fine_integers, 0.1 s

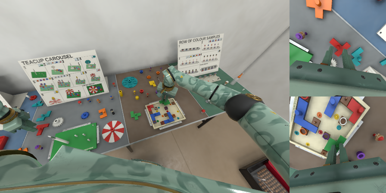R 521 -46 55, 0 0 -100, 29 96 0, 11. L 198 655 55, -2 1 -100, 61 79 -1, 28. Base. Camera 132 14 584, 59 11 -80, 19 -98 0
52112,-4586,5482,-4561,-31067,58,1082,19767,65476,5472,-10086,-29526,4,2792,0,0,0

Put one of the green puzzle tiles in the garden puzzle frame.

52048,-4584,5037,-4696,-31043,62,45,19770,65475,5468,-10089,-29527,6,2792,1,0,1
